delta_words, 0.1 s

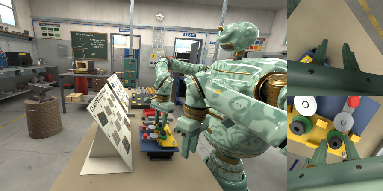R 100 312 602, 0 100 -1, -66 1 75, 36. L 159 277 357, 0 100 -2, -78 -1 -63, 33. Base. Camera 1264, 1 27 96, 100 -5 0

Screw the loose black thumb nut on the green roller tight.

R right 0 ccw 1 L right 0 B500500500
